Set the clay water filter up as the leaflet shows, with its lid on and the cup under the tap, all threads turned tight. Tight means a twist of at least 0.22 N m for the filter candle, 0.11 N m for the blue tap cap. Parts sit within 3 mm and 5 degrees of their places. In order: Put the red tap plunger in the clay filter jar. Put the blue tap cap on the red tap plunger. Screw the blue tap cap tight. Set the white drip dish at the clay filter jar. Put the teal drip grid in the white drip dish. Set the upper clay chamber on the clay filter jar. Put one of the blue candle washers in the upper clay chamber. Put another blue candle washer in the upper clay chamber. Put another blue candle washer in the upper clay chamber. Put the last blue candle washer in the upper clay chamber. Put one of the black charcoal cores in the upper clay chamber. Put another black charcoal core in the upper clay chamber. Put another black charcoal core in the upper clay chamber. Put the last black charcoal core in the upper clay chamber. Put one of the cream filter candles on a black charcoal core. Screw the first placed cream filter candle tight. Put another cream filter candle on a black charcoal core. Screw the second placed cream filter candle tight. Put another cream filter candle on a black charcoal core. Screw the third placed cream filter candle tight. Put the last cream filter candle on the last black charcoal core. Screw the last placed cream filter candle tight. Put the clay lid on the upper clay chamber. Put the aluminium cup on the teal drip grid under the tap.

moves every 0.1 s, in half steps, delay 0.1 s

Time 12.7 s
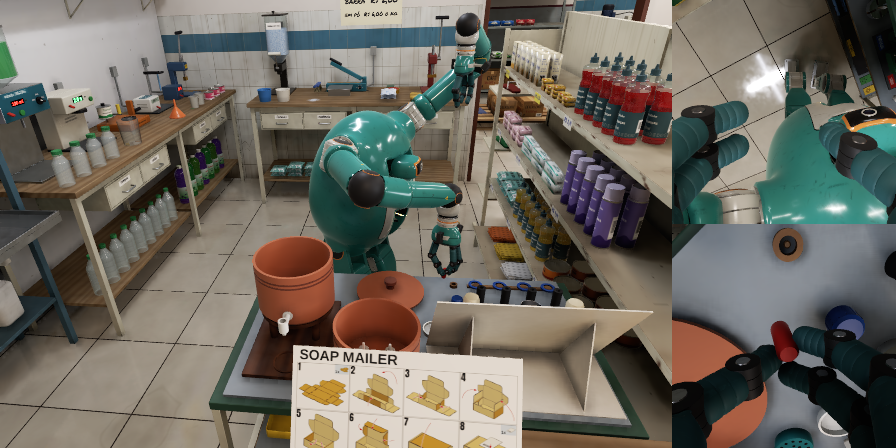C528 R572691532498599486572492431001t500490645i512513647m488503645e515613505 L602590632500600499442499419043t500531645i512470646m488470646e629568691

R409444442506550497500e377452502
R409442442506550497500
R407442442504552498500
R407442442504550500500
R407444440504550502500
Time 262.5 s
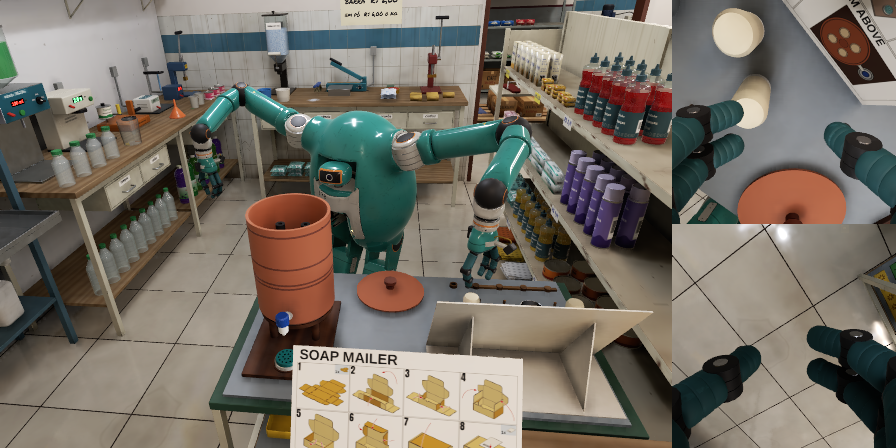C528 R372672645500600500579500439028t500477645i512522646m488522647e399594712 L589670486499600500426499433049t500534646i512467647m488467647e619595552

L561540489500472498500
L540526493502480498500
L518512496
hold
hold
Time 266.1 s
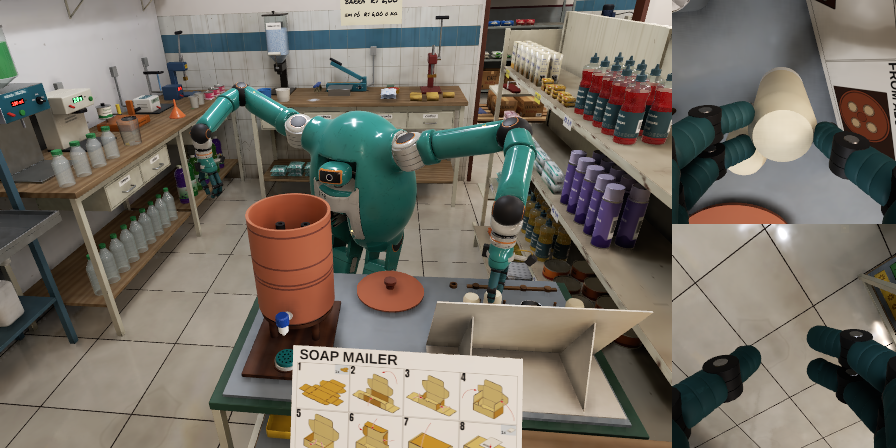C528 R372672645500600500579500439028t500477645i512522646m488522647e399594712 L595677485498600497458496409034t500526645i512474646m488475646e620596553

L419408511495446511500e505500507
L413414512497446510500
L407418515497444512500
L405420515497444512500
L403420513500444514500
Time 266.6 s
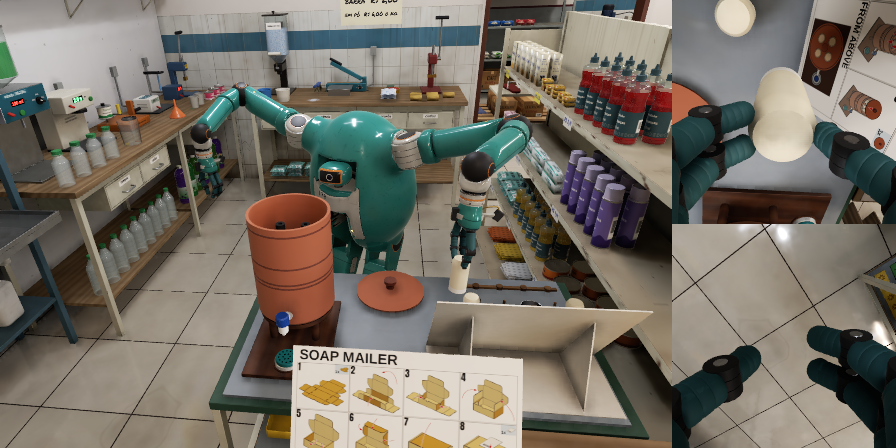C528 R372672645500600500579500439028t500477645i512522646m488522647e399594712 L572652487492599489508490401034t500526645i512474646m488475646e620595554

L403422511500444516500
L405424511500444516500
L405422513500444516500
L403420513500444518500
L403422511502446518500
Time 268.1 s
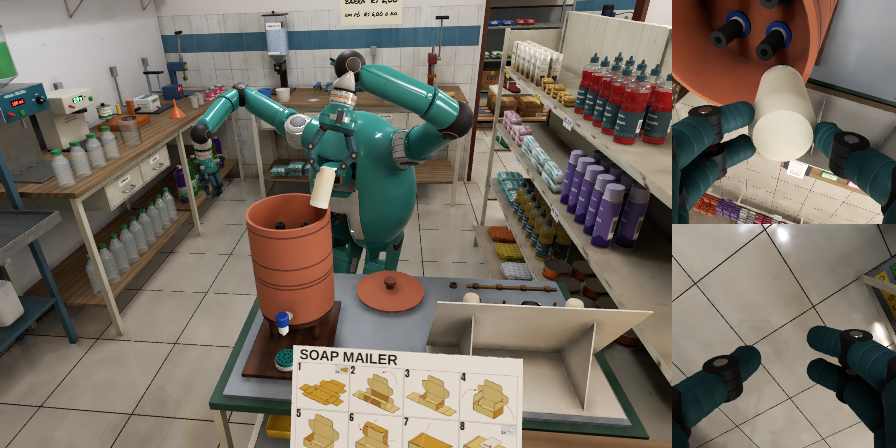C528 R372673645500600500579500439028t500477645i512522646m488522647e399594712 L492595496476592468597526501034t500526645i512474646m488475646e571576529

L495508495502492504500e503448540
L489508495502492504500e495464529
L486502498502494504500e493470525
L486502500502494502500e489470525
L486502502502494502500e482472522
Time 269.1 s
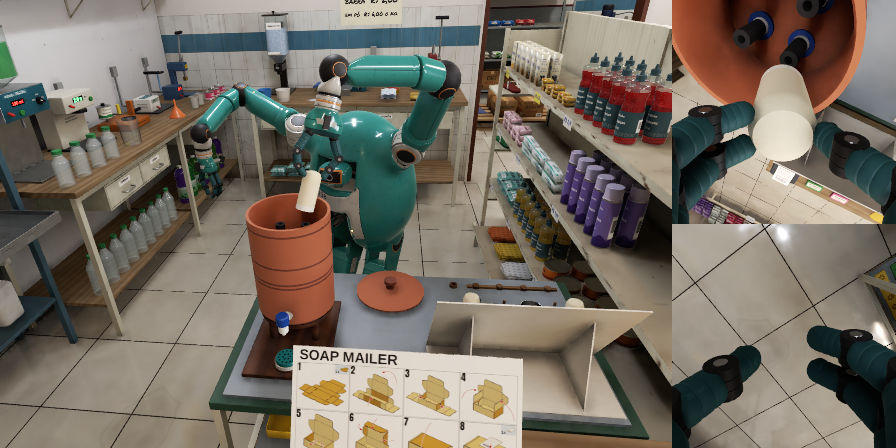C528 R372673645500600500579500439028t500477645i512522646m488522647e399595712 L484597495476592469594530515034t500526645i512474646m488475646e565556544

L459546475528488483500
L460554468533492476500
L470548469533498474500
L481534478526502481500
L490522487517500488500
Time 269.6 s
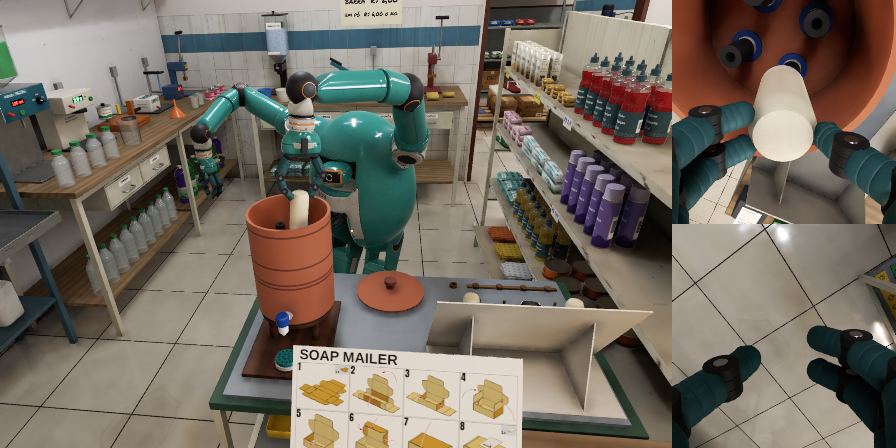C528 R371673644500600500579500439028t500477645i512522646m488522647e399595712 L476608490494600492596508527034t500526645i512474646m488475646e538563538

L497508494507500495500
hold
L500500498
hold
hold
L500502500498500498500
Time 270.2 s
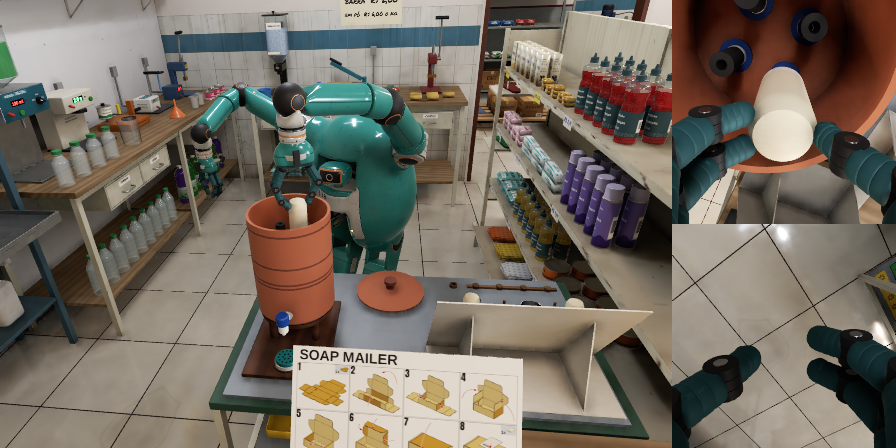C528 R372672645500600500579500439028t500477645i512522646m488522647e399595712 L474611488499600500596501527034t500526645i512474646m488475646e529570536

L502506498496500496500
L502516498496500496500
L502524498496500498500
L502532498
L502536500
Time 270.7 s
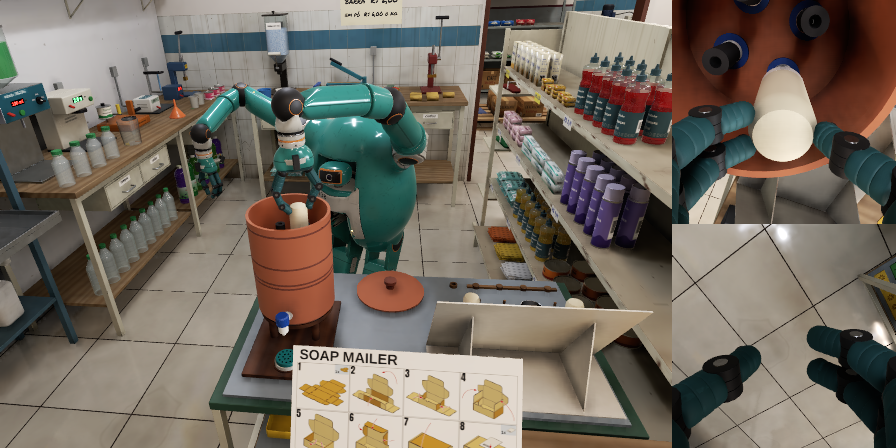C528 R372673645500600500579500439028t500477645i512522646m488522647e399595712 L475615488502600497596499527034t500526645i512474646m488475646e530569536

L500536500
L500530500
L500522500
L500516500
hold
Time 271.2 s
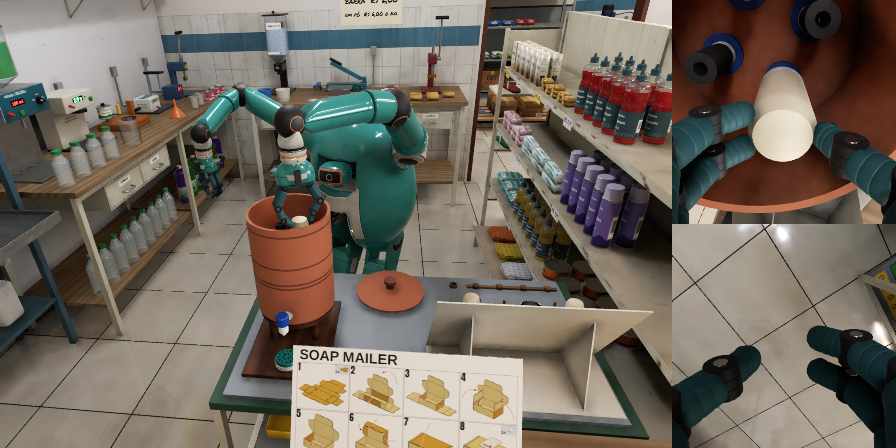C528 R372672645500600500579500439028t500477645i512522646m488522647e399595712 L475623487502600497596499527034t500526645i512474646m488475646e533570534

hold
hold
L500500500
L500504500500500498500
L500506500
L500508500
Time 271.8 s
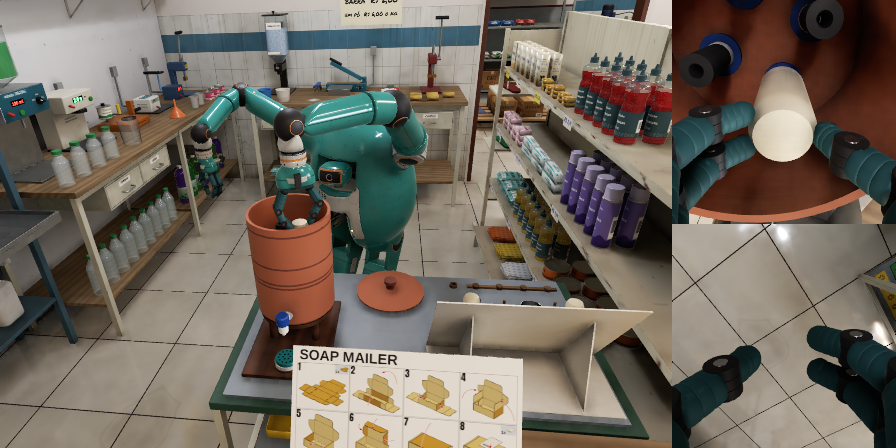C528 R372672645500600500579500439028t500477645i512522646m488522647e399595712 L475625487502600497596499527034t500526645i512474646m488475646e533571534

L500510502
L500512502
L500508500
L500500500
hold
hold
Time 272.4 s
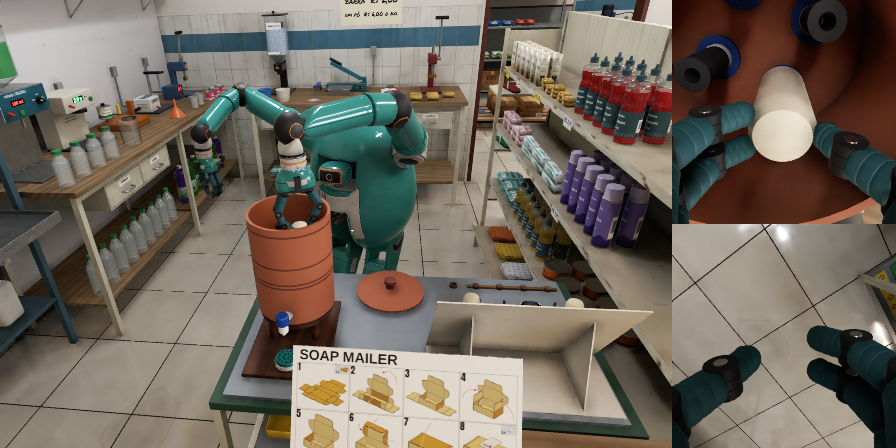C528 R372673645500600500579500439028t500477645i512522646m488522647e399595712 L475627488502600497596499527034t500526645i512474646m488475646e533571534

hold
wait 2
L502500500500544500500
L502500500500588500500t500487496i500511497
L500500500500600496500t500488497i500511498m500509498
L500500500497602490500t500489497
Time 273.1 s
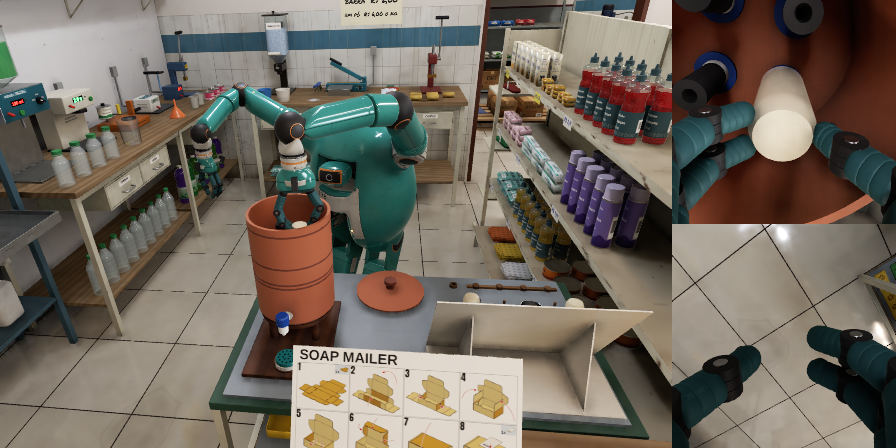C528 R372673645500600500579500439028t500477645i512522646m488522647e399595712 L475627487501600496600499494034t500526645i512474646m488475646e535572532

L498500502496604486500i500510498m500508498
L498500502498604484500
L500502500500604486500
L500502500505602489500e498506496
L502502500507602489500
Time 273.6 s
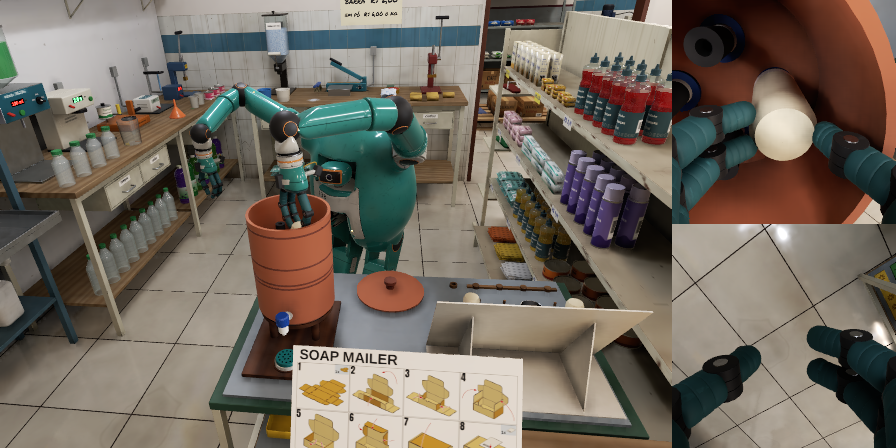C528 R372672645500600500579500439028t500477645i512522646m488522647e399595712 L474627488506599491550489414033t500526645i512475647m488476646e534574531

L502502500505604489500i500509498m500507499
L502502500505602491500
L502502500507602491500
L500502500507602489500
L500502500507604489500
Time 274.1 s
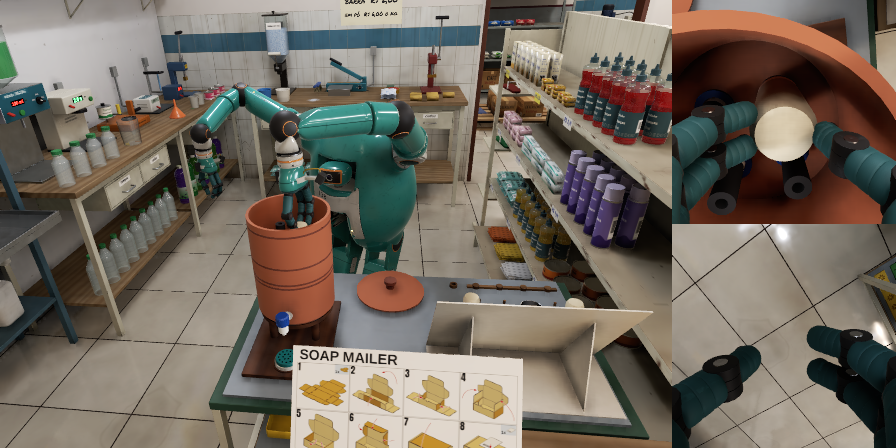C528 R372672645500600500579500439028t500477645i512522646m488522647e399595712 L474627488507599491456495410033t500526645i512476647m488476646e535577529

L502504500507604491500e504504496
L502504500507604491500
L502504500507602489500
L502504500507604489500
L502504502507604489500
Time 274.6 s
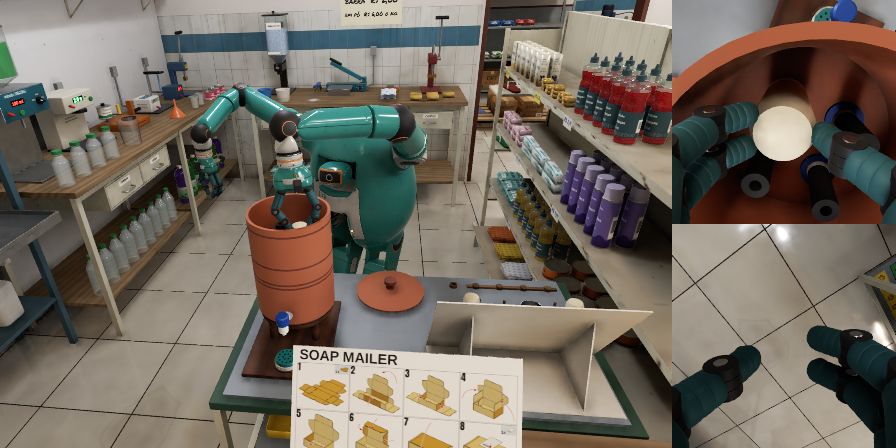C528 R372673645500600500579500439028t500477645i512522646m488522647e399595712 L474627488507599491401505487031t500525645i512477647m488476646e535579528

L502504502507604489500
L502506500507604489500
L504506500507604489500e502506498
L504506500507604489500t500492498i500506498m500507497
L504506498507602489500
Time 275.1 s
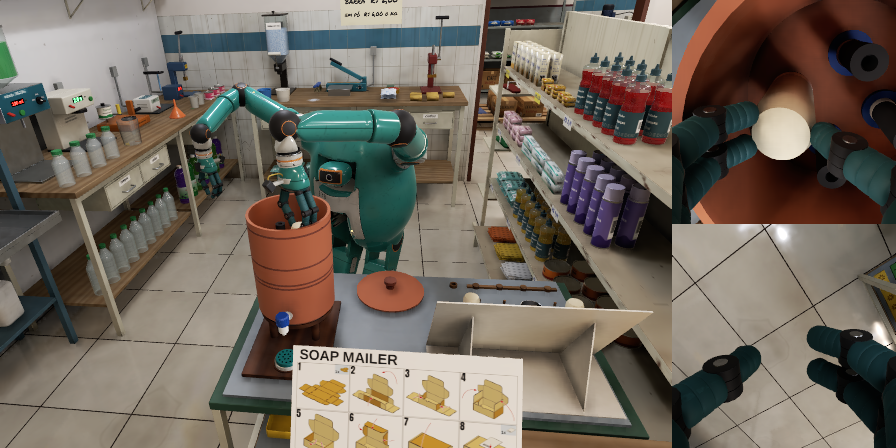C528 R372672645500600500579500439028t500477645i512522646m488522647e399595712 L474627488506599491436511576031t500524644i512477647m488476647e536581526

L502506498507602489500
L502506498507602489500
L502506498507604491500
L502504498507604491500
L502504498507602489500e500502498
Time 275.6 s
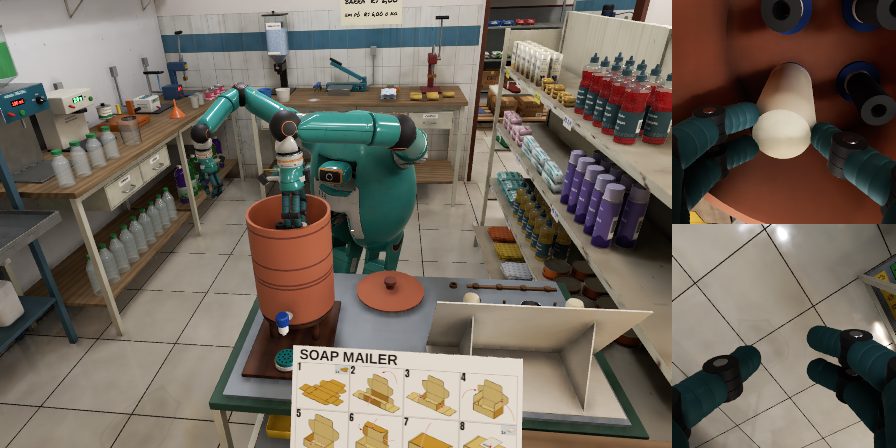C528 R372673645500600500579500439028t500477645i512522646m488522647e399594712 L474627488506599491529507596030t500525645i512477646m488477645e536584525

L500506498505596489500
L500504498503558494500
L502504498502522498500
Lt500490497m500504499
hold
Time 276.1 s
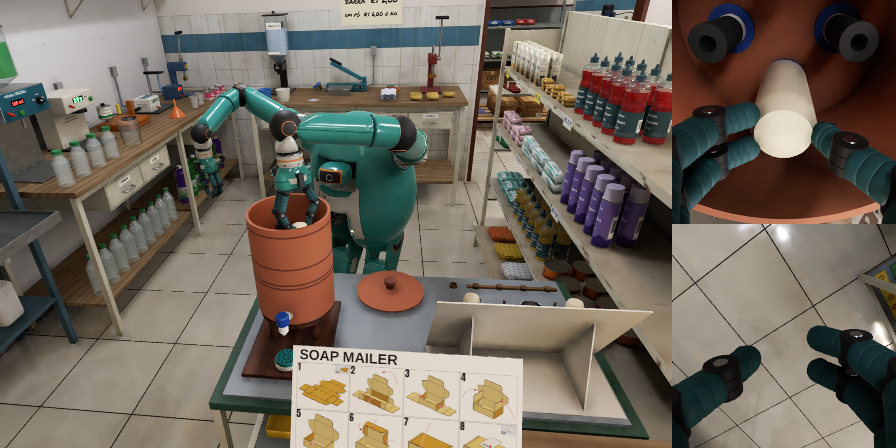C528 R372672645500600500579500439028t500477645i512522646m488522647e399595712 L474627488507599491581500558030t500525645i512477645m488478645e536585525

Lt500492498i500504500m500503500
L500502498t500498500i500501500m500501500
L500500500500492500500t500501500i500499500m500499500
L500496500498454504500t500502500i500498500m500498500
L500494500497416506500
L500496500495400509500
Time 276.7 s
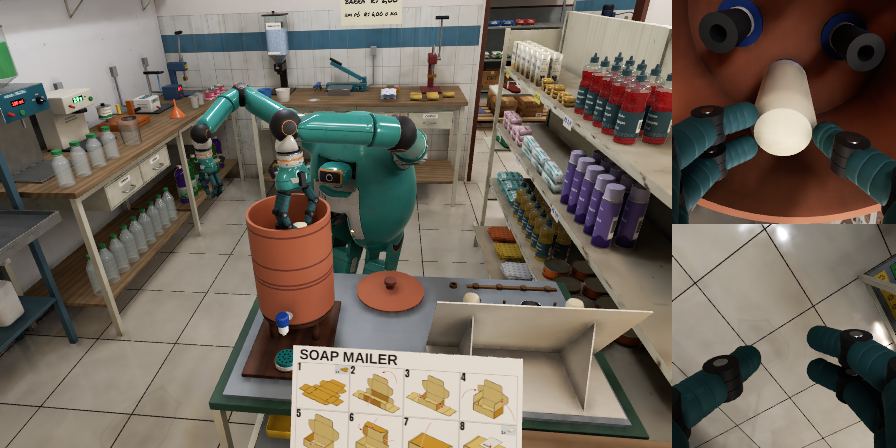C528 R372673645500600500579500439028t500477645i512522646m488522647e399595712 L475626488507599492566502575034t500527645i512476646m488476645e536584525

L498498500493398509500t500501500i500498500
L500500500493396509500t500501500m500498500e499488506
L500500500493396509500t500501500i500498501m500498501
L500498500493398509500t500501500i500498501m500498501
L498502500495398509500m500498501
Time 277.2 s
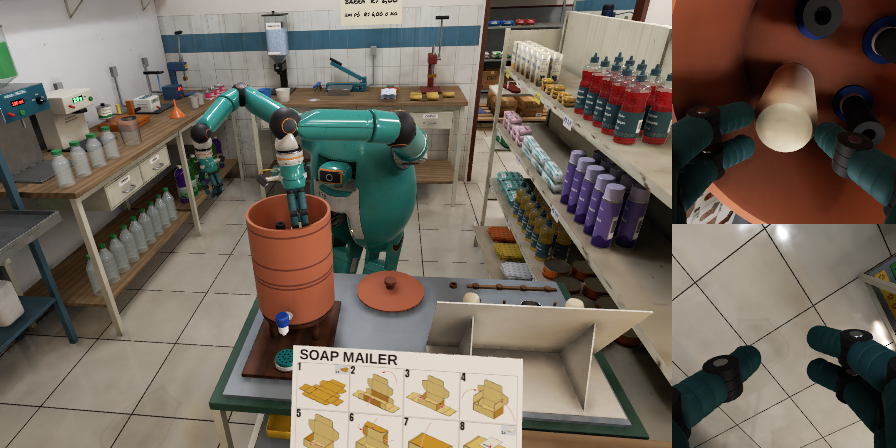C528 R372672645500600500579500439028t500477645i512522646m488522647e399594712 L475625488507599491474510596037t500528645i512474646m488474646e536582526

L498502500493396511500
L500500500493396511500
L502498500493398509500e501488506
L502500500493398509500
L498502500493398509500
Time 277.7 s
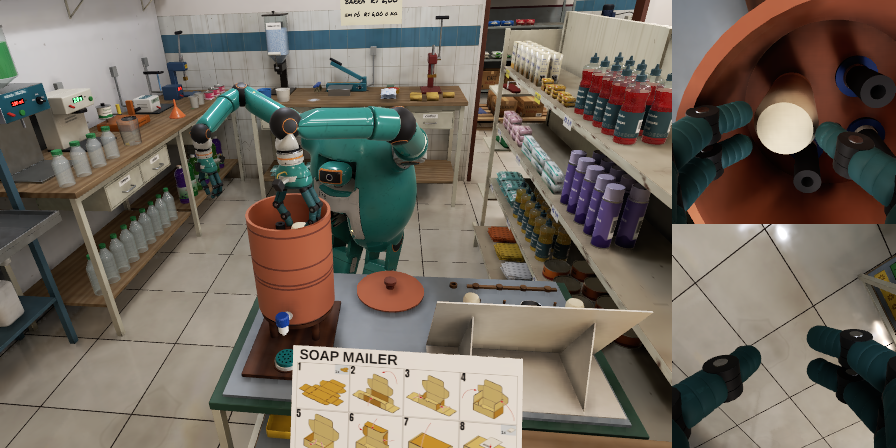C528 R372672645500600500579500439028t500477645i512522646m488522647e399595712 L475625488506599491405509531039t500528645i512473647m488473647e536580527

L500500500493398509500
L500500500493398509500
L500500500493396509500e497488508
L500502500493398509500
L500500500493398509500
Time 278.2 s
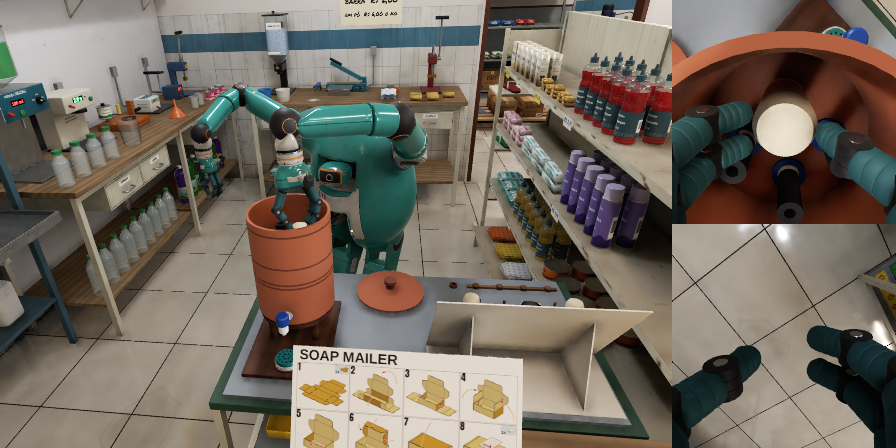C528 R372672645500600500579500439028t500477645i512522646m488522647e399595712 L474626488507599490422499438039t500528645i512473647m488473647e535577529

L500500500493398509500
L500500500493398511500
L500500500493396511500e495488509
L500500500493396509500
L500500500493398509500
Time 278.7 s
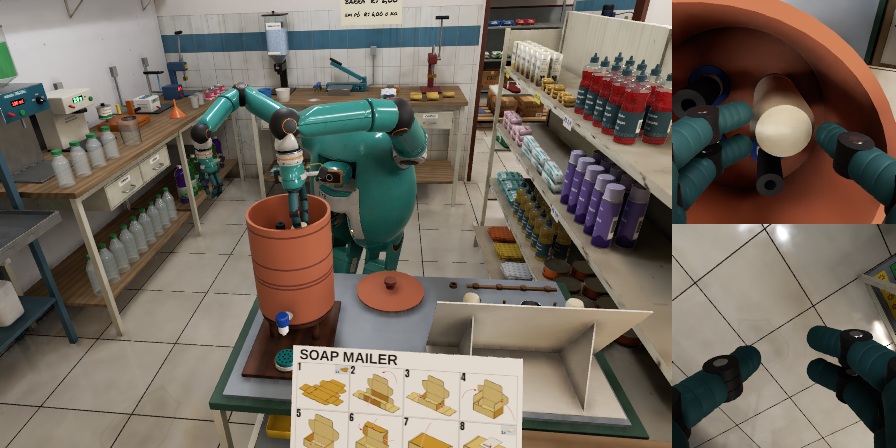C528 R372672645500600500579500439028t500477645i512522646m488522647e399595712 L474625488507599490508490401039t500528645i512473647m488473647e535575530

L500502500495398509500
L500498500493396509500
L500500500493398509500
L500504500493398509500e493488511
L500506498493396509500
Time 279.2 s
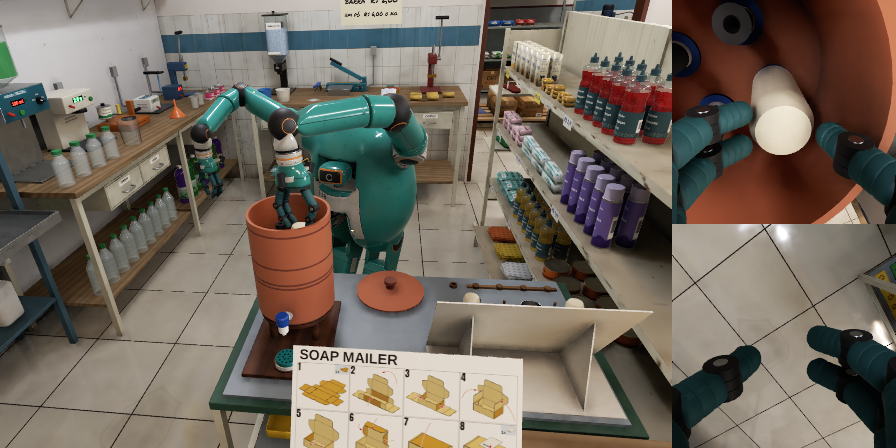C528 R372672645500600500579500439028t500477645i512522646m488522647e399594712 L474626488508599491587489453039t500528645i512473647m488473647e533573533

L500508498493398509500
L502506500493406509500
L502504500497442506500
L500502500498478502500
hold
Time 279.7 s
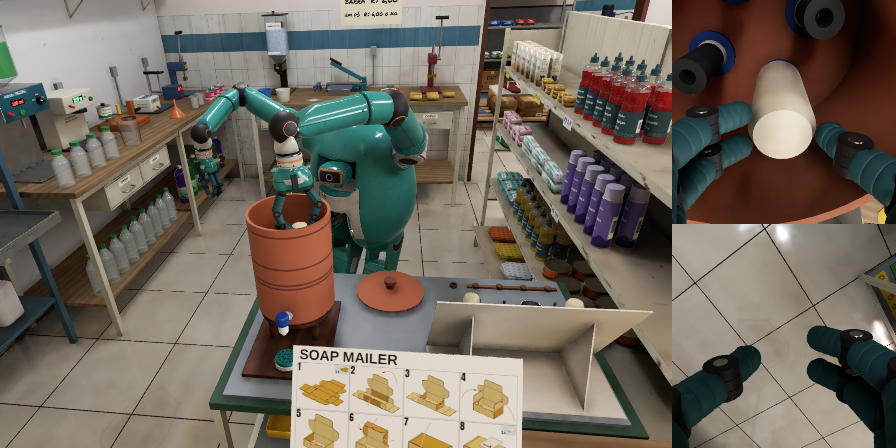C528 R372672645500600500579500439028t500477645i512522646m488522647e399595712 L474627488507599492596495526039t500528645i512473647m488473647e532570535

hold
Lt500496500i500504500m500504500
Li500505500m500505500
Lt500496500i500501500m500505500
Lt500499500i500501500m500501500
Lt500496499i500504499m500503499
Lt500493498i500507498m500505498
L500500500502508500500t500491497i500508498m500507498
